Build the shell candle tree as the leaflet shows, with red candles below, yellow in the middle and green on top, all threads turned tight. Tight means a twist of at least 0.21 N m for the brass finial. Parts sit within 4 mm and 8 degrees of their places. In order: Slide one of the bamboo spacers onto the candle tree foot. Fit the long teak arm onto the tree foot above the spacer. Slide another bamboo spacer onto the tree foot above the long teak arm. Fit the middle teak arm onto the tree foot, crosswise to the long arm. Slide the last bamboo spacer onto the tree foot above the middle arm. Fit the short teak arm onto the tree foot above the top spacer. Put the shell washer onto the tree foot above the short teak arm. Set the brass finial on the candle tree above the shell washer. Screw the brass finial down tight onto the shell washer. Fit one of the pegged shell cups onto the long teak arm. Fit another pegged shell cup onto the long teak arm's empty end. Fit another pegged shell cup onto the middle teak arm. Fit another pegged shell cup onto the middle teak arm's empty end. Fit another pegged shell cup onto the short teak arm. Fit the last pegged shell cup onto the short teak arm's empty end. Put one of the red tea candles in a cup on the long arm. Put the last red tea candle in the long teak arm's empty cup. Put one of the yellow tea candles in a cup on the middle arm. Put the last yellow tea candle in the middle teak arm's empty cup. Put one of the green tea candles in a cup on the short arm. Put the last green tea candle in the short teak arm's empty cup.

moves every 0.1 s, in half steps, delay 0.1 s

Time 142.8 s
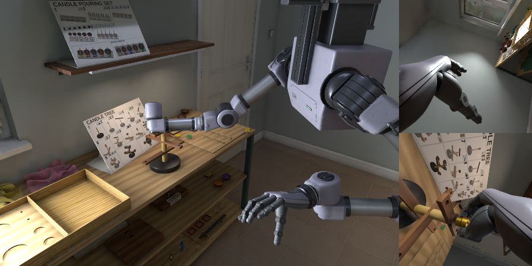C526 R454649583550562560420507560023t514525624i522562625m505564625r488542556l472540551e529617538 L541633389447561441578563495096t515512623i526395624m505394625r484394622l460398603e664613397

hold
Rt502510498i500498499m500495498
Rt501503499i500499499m500498499
Rt500499500i500500499m500500499
R500500500i500501500m500501500
Rt500499500m500501500
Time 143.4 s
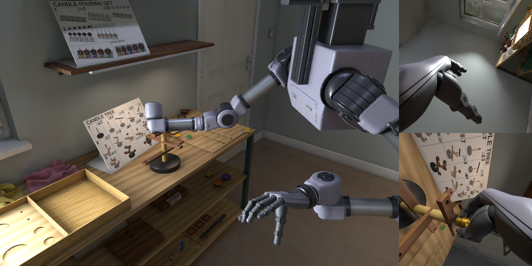C526 R454649583550562560420507560025t514524624i522562624m505565625r488542556l472540551e529617538 L541633389447561441578563495096t515512623i526395624m505394625r484394622l460398603e664613397

Ri500501500m500501500
Rt500497500i500503500m500503500
Rt500494500i501509500m500508500r500499503l500499503
Rt501495500i501510501r500499505l500499504
Rt501498500r500499505l500499504
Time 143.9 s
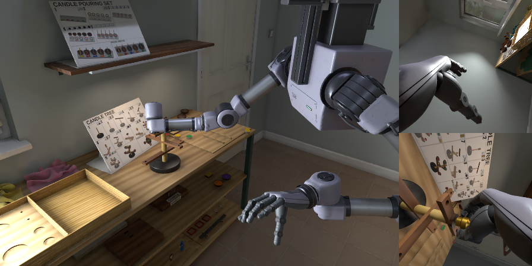C526 R454649583550562560420507560035t514520624i522569625m505571625r488542558l472539552e529617538 L541633389447561441578563495096t515512623i526395624m505394625r484394622l460398603e664613397

Rm500502500r500499506l500499505
Rt500501500r500499505l500499504
Ri500501500l500499504
hold
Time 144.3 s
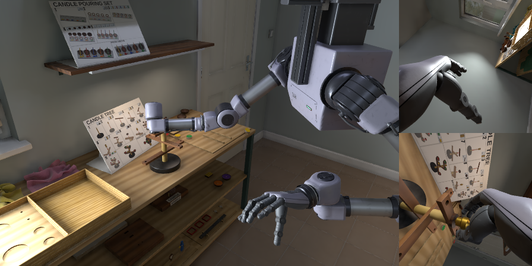C526 R454649583550562560420507560040t515519624i523574626m505574625r489540565l473538558e529617538 L541633389447561441578563495096t515512623i526395624m505394625r484394622l460398603e664613397

Rr500500501
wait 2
R490488488t500499500i500501500m500501500
R481476475
R474468470498492502500
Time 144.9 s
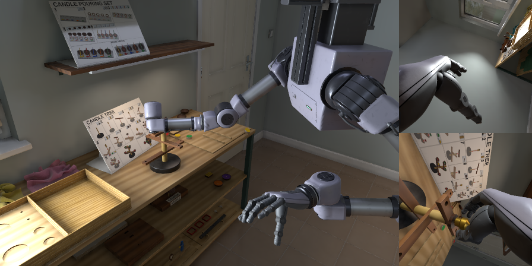C526 R452647582550562560420507560041t515519624i523575626m505575625r489540566l473538559e529616538 L541633389447561441578562495096t515512623i526395624m505394625r484394622l460398603e664613397

R477470473495484503500
R486476479491476506500
R493482484488470508500
R497484487486466507500
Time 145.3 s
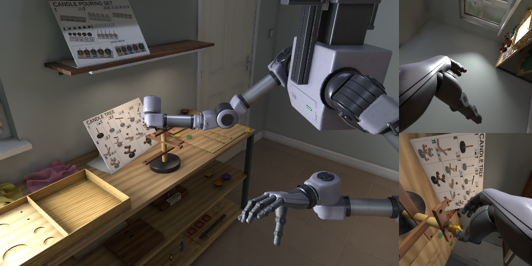C526 R448641576539567563412507548042t515518624i523575626m505575625r489540566l473538559e528616535 L541633389447561441578563495096t515512623i526395624m505394625r484394622l460398603e664613397

R498486489486466507500
R497484493487466505500
R497484493485466505500
R497484493485466503500
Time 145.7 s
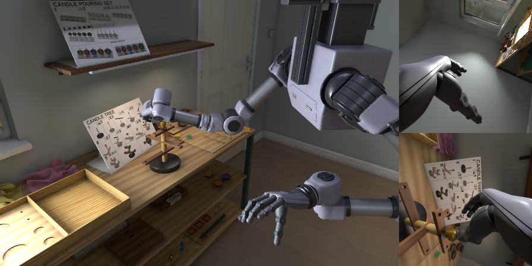C526 R446638574520575563403506523042t515518624i523575626m505575625r489540566l473538559e536623536 L541633389447561441578562495096t515512623i526395624m505394625r484394622l460398603e664613397

R497484495485466503500
R498482498485468503500
R500480498484466501500
R502480500484466499500
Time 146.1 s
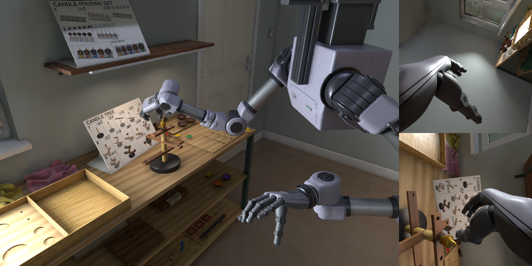C526 R445635573503582558400505497042t515518624i523575626m505575625r489540566l473538559e539627541 L541633389447561441578563495096t515512623i526395624m505394625r484394622l460398603e664613397

R502480502484466499500
R505482505484466499500
R508484510484466497500
R512486513485466495500
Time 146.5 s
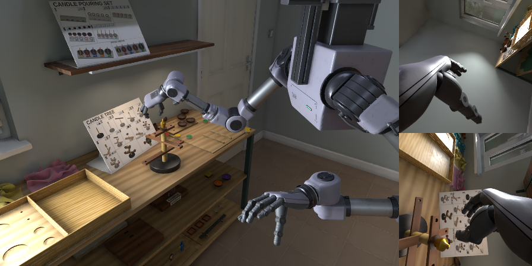C526 R446631573490588547404504471042t515518624i523575626m505575625r489540566l473538559e541627550 L541633389447561441578563495096t515512623i526395624m505394625r484394622l460398603e664613397

R511488515483468494500
R513492517483466494500
R512496519485466493500
R512498519486468491500
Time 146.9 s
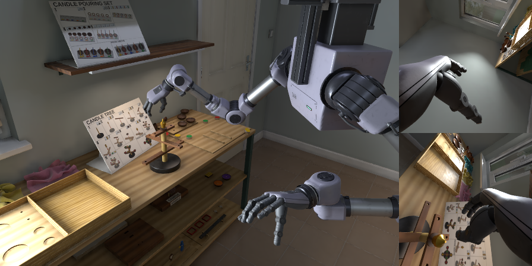C526 R448629575483592534415504447042t515518624i523575626m505575625r489540566l473538559e543625566 L541633389447561441578563495096t515512623i526395624m505394625r484394622l460398603e664613397

R512498519486468491500
R512500519486466491500
R510504519486466489500
R510504519486466487500
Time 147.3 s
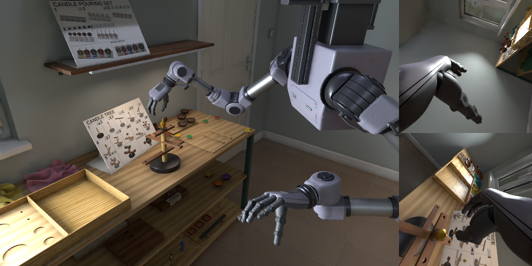C526 R451629578482596521432503427042t515518624i523575626m505575625r489540566l473538559e544619581 L541633389447561441578563495096t515512623i526395624m505394625r484394622l460398603e664613397

R510504519488468487500
R509508516490468488500
R509510514490466488500
R507510514490466488500
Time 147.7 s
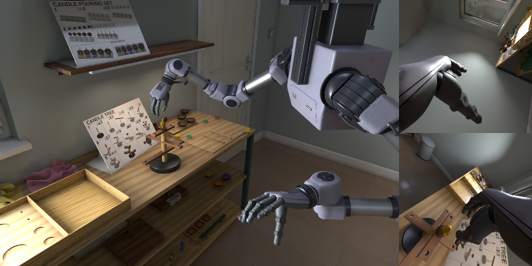C526 R453630581488599509452502412042t515518624i523575626m505575625r489540566l473538559e542612587 L541633389447561441578563495096t515512623i526395624m505394625r484394622l460398603e664613397

R505512513493468486500
R504516509495470485500
R503516507495470487500
R503518505498478491500
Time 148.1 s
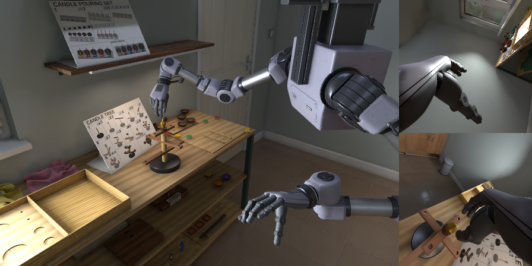C526 R454633583496600501475500403042t515518624i523575626m505575625r489540566l473538559e534605585 L541633389447561441578563495096t515512623i526395624m505394625r484394622l460398603e664613397

R504518503499486494500
R504514501
hold
hold
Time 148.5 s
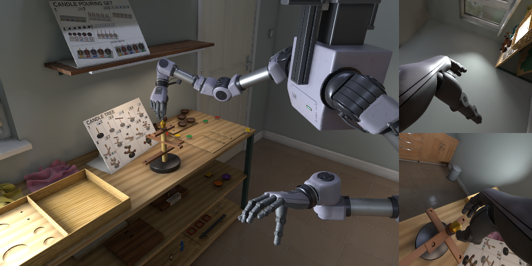C526 R455636584500600500484500401042t515518624i523575626m505575625r489540566l473538559e529602582 L541633389447561441578563495096t515512623i526395624m505394625r484394622l460398603e664613397

hold
R498514500
R498528502
R500536500
R500538500
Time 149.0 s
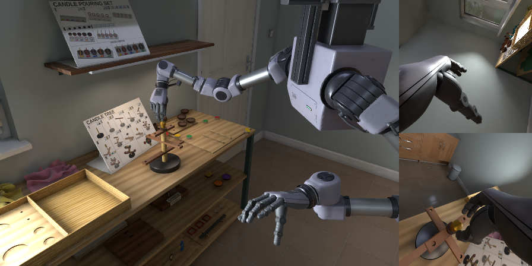C526 R455639584500600500484500401042t515518624i523575626m505575625r489540566l473538559e529602581 L541633389447561441578563495096t515512623i526395624m505394625r484394622l460398603e664613397

R500534502
R500526502
R500514500502498500500
hold
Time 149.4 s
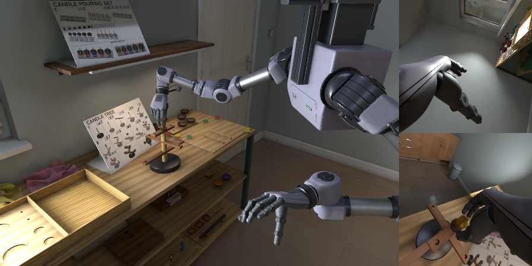C526 R455646584500600500484500401042t515518624i523575626m505575625r489540566l473538559e529603580 L541633389447561441578563495096t515512623i526395624m505394625r484394622l460398603e664613397

R500500500500500500500
hold
Rt500502500i500498500m500498500
Rt500505500i499494500m500495500
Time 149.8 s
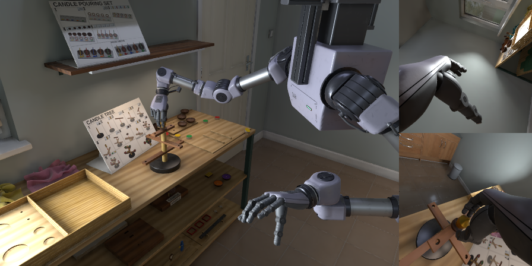C526 R455647584500600501484501401042t515518624i523575626m505575625r489540566l473538559e529604580 L541633389447561441578563495096t515512623i526395624m505394625r484394622l460398603e664613397

Rt500509500i499491500m500492500
Rt500511500i499489500m500490500
R500500500500502500500t500509500i499494500m500495500
Rt500499500i500499500m500495500
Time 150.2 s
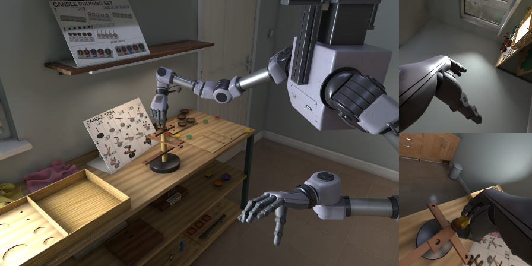C526 R455647584500600500484501401026t515526624i522567626m505567625r489540566l473538559e529604580 L541633389447561441578563495096t515512623i526395624m505394625r484394622l460398603e664613397

R500500500500502500500t501503499i500496499m500499499
R500500500500506500500t501507498i499494498m500497498r500500498l500500499
R500500502500510500500t501513497i499492498m500496498r500500497l500500497
R500500502500520500500
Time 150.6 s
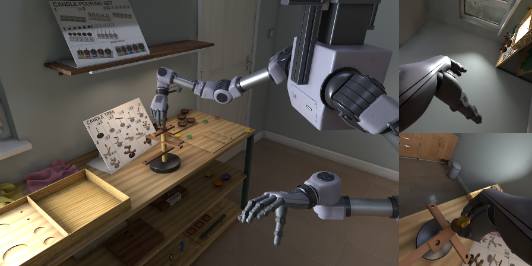C526 R455647584500600500481501402025t515526624i522566626m505566625r489540566l473538559e530604580 L541633389447561441578563495096t515512623i526395624m505394625r484394622l460398603e664613397

R498500502500536500500m500495499r500500497
R500500502500562500500i499492498r500500497l500500498
R500500500500584500500l500500498
R500500500500594502500r500500497l500500498
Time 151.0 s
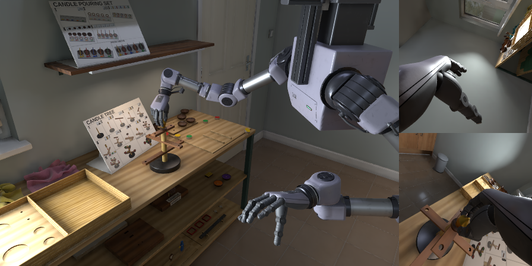C526 R455647584501600501455501411023t514527624i522566626m505565625r489540562l473538556e538611584 L541633389447561441578563495096t515512623i526395624m505394625r484394622l460398603e664613397

R500500500500596502500l500501498
R500500500502596502500
R500500500502598502500t502511497r500501498l500501498
R500500500500596502500
